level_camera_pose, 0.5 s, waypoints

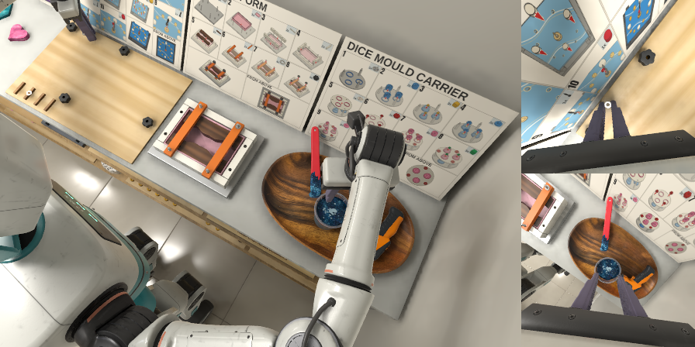R 178 751 211, 0 100 0, 100 0 -2, 45. L -548 941 806, 0 100 0, 27 0 -96, 14. Base. Camera 962, 0 94 33, 100 0 0
R544688303500600500600500498045 L363735452500600500527500404014 B500500500

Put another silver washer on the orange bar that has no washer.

R545688303 L363723452500600500527500404012
